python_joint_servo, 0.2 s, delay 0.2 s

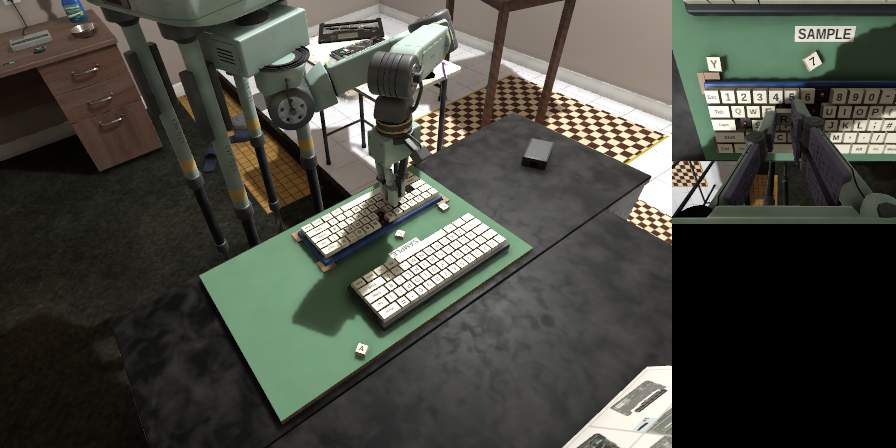R joints -54 103 68 125 66 100 -59, 575 -69 72, 0 0 -100, -29 -96 0, 16. Torso joints 590. Base. Camera 949 -620 635, -51 51 -69, 77 63 -10
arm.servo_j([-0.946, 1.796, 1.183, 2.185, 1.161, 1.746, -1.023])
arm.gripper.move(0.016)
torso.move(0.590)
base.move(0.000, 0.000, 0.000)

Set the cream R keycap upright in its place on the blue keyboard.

arm.servo_j([-0.949, 1.782, 1.209, 2.203, 1.185, 1.729, -1.028])
arm.gripper.move(0.010)
